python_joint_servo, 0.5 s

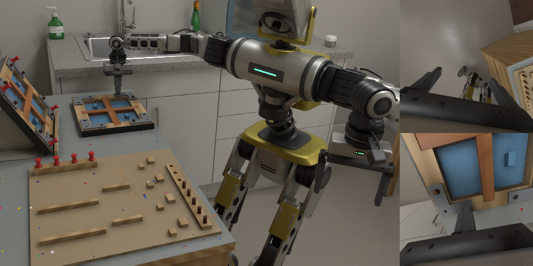R joints 108 124 -104 76 -103 86 -111, 86 -716 54, -2 -7 -100, 90 -43 2, 0. L joints 110 85 -92 120 -80 104 -119, 329 373 202, 0 0 -100, 42 -91 0, 110. Torso joints 368. Base. Camera 1069 597 671, -68 -58 -45, -67 74 6
right.servo_j([1.877, 2.163, -1.822, 1.318, -1.796, 1.496, -1.944])
right.gripper.move(0.000)
left.servo_j([1.923, 1.483, -1.614, 2.089, -1.388, 1.823, -2.077])
left.gripper.move(0.110)
torso.move(0.368)
base.move(0.000, 0.000, 0.000)

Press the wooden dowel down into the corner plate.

right.servo_j([1.865, 2.169, -1.774, 1.382, -1.811, 1.557, -1.911])
right.gripper.move(0.015)
left.servo_j([1.925, 1.484, -1.611, 2.085, -1.385, 1.827, -2.081])
torso.move(0.367)
